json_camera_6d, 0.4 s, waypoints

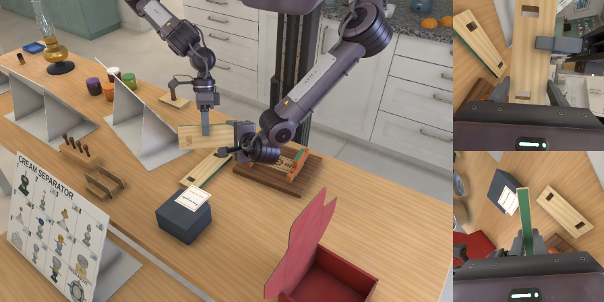R -63 -61 1087, 3 96 27, -12 -26 96, 16. L 13 -47 1093, -39 -22 89, -3 -97 -26, 69. Base. Camera 1666, -4 -76 -65
{"right": {"position": [-0.063, -0.061, 1.087], "rotation": [-0.993, 0.056, -0.105, -0.116, -0.262, 0.958], "gripper": 0.016}, "left": {"position": [0.013, -0.047, 1.093], "rotation": [-0.920, 0.130, -0.369, -0.033, -0.966, -0.256], "gripper": 0.069}, "base": [0.000, 0.000, 0.000]}

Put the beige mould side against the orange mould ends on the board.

{"right": {"position": [-0.063, -0.061, 1.086], "rotation": [-0.993, 0.056, -0.104, -0.115, -0.253, 0.961], "gripper": 0.000}, "left": {"position": [0.013, -0.048, 1.093], "rotation": [-0.920, 0.129, -0.370, -0.029, -0.964, -0.264], "gripper": 0.090}, "base": [0.000, 0.000, 0.000]}
